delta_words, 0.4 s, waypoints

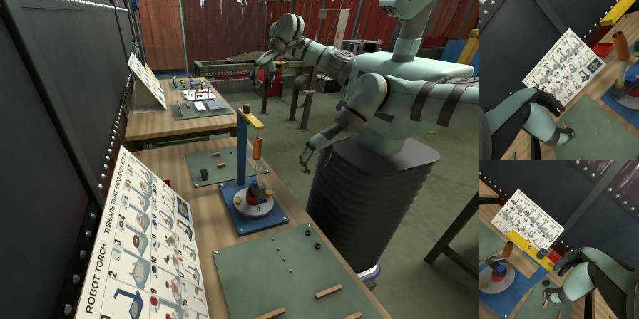R 86 204 789, 4 99 -15, -95 -1 -32, 32, tips 13 17 104, 20 62 105, 5 62 105. L 188 310 446, 0 100 0, 94 0 33, 32, tips 13 -17 104, 20 -62 105, 5 -62 105. Base. Camera 624, 1 55 84, 100 -1 0

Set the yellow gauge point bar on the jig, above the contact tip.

done
